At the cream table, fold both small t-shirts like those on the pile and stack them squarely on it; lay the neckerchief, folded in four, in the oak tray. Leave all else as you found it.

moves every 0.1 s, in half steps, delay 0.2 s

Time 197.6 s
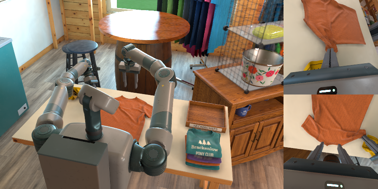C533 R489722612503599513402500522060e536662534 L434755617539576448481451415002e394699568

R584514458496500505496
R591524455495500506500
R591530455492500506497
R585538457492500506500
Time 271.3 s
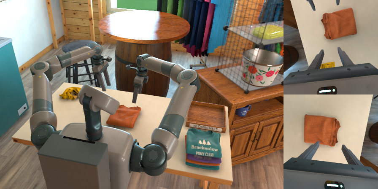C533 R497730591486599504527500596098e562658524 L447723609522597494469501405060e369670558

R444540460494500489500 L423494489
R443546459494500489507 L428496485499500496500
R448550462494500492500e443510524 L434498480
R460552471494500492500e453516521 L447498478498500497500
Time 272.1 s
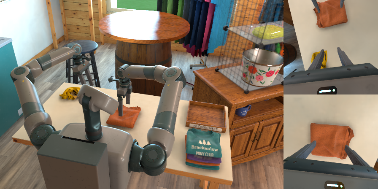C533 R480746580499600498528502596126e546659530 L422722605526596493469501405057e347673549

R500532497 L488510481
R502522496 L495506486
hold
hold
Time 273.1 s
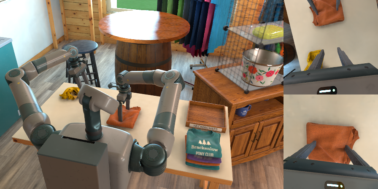C533 R480755580500600497528503596126e546664532 L418724601526596493469501405057e342674546

hold
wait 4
R502500496
R502502496501500502500
R502502496
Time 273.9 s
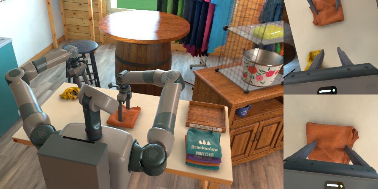C533 R480755580500600497528503596126e546664532 L418724601526596493469501405057e342674546

R502502496 L503498498
R502502496
R500504497
R500504497
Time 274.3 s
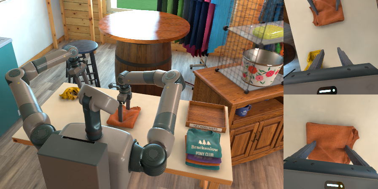C533 R480755580499600498528502596126e546664532 L418724601526596493469501405057e342674546

R500504497
R500502497500504500500
R500500497500512500500
R500500497500524500500
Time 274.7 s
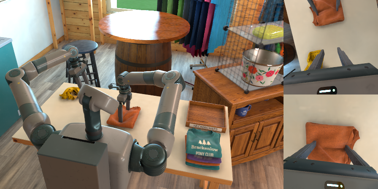C533 R480756580499600498528502596126e546665532 L418724601526596493469501405057e342674546

R503500498500532500500
R503500498500540500500
R502500499500544500500
R500500497500546500500
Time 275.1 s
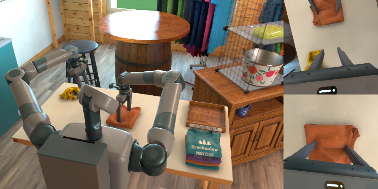C533 R480757580499600498542503591126e546664532 L418724601526596493469501405057e342674546

R500500497501546502500
R500502497501544502500
R502502499500544500500
R502500499500546500500
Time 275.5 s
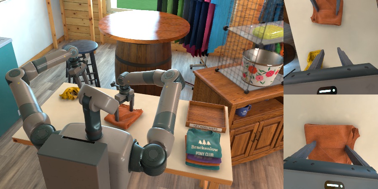C533 R480757580498600498565503576126e546663532 L418724601526596493469501405057e342674546

R502500499500546500500
R502500496500546500500
R500500497500546500500
R500500497500546500500
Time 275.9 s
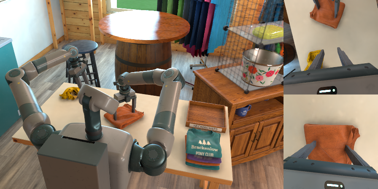C533 R480757580498600499583503555126e545661531 L418724601526596493469501405057e342674546

R502502499500544500500
R502502499500544500500
R502500499500546500500
R500500497501546502500
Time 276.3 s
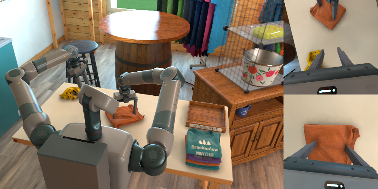C533 R480757580498600499595502530126e544659531 L418724601526596493469501405057e342674546

R500500497501546502500
R502502496500546500500
R502500496500546500500
R500500497500546500500
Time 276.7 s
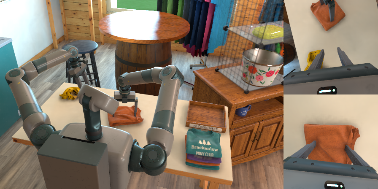C533 R480757580497600500600503503126e543656530 L418724601526596493469501405057e342674546

R502500499500542500500
R502502499500530500500
hold
hold
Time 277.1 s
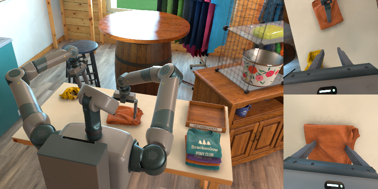C533 R480757580498600501597502476126e541654529 L418724601526596493469501405057e342674546

hold
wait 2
R501502494500506503500
R501502494500516503500
R501500494500528503500
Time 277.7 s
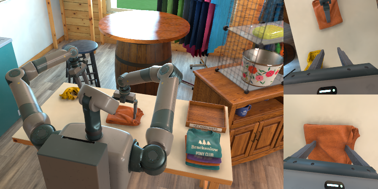C533 R480757580498600501596502472126e540653529 L418724601526596493469501405057e342674546

R500502497498536501500
R500502497500540500500
R500502497500542500500
R500500497500544500500
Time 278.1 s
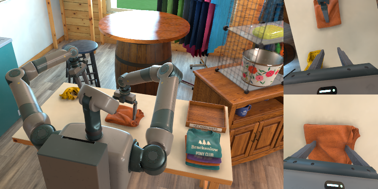C533 R480757580497600501590503456126e540652529 L418724601526596493469501405057e342674546

R500500497501544502500
R500500497501544502500
R500502497500544500500
R500502497498544501500
